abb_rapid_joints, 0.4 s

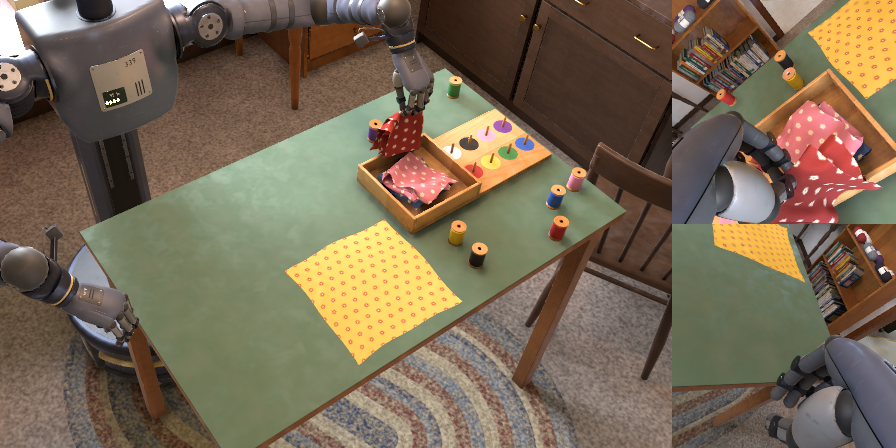R joints 60 50 -43 86 88 -77 -30, 595 -267 119, 2 3 -100, 57 82 3, 12, tips 15 33 124, 21 60 126, 4 61 125, -13 61 122, -28 63 109. L joints 13 78 14 99 78 -87 5, 464 523 187, -9 0 -100, -100 0 9, 0, tips 16 -48 121, 21 -60 125, 5 -59 124, -13 -55 122, -28 -56 109. Torso joints 640. Base. Camera 1430 -434 1310, -51 41 -75, 59 81 4
T_ROB_R: MoveAbsJ [60.1,50.2,-42.8,86.3,87.8,-76.8,-29.5], vmax, fine, tool0;
T_ROB_R: g_MoveTo 11.9;
T_ROB_R: Set_thumb [15.1,33.5,124.1];
T_ROB_R: Set_index [20.9,59.9,125.6];
T_ROB_R: Set_middle [3.8,60.7,125.4];
T_ROB_R: Set_ring [-12.5,61.2,121.8];
T_ROB_R: Set_little [-27.7,63.1,109.4];
T_ROB_L: MoveAbsJ [13.2,77.9,13.8,98.7,78.0,-86.8,5.4], vmax, fine, tool0;
T_ROB_L: g_MoveTo 0.0;
T_ROB_L: Set_thumb [16.0,-47.5,120.5];
T_ROB_L: Set_index [20.6,-60.0,125.4];
T_ROB_L: Set_middle [4.7,-58.8,124.2];
T_ROB_L: Set_ring [-12.6,-54.7,121.9];
T_ROB_L: Set_little [-27.9,-56.5,109.4];
Set_torso [640.4];
Set_base [0.0,0.0,0.0];

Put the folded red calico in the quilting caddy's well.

T_ROB_R: MoveAbsJ [60.1,50.1,-42.8,86.2,87.8,-76.9,-29.5], vmax, fine, tool0;
T_ROB_R: g_MoveTo 12.3;
T_ROB_R: Set_thumb [15.4,33.0,124.4];
T_ROB_R: Set_middle [3.9,60.8,124.8];
T_ROB_R: Set_ring [-12.6,61.2,121.8];
T_ROB_R: Set_little [-27.7,63.0,109.4];
T_ROB_L: MoveAbsJ [28.6,75.5,-6.5,92.5,75.1,-83.4,3.8], vmax, fine, tool0;
T_ROB_L: Set_thumb [18.8,-66.4,110.5];
T_ROB_L: Set_index [19.9,-43.2,118.4];
T_ROB_L: Set_middle [4.9,-52.2,121.2];
T_ROB_L: Set_ring [-12.6,-54.6,121.9];
T_ROB_L: Set_little [-27.8,-56.4,109.4];
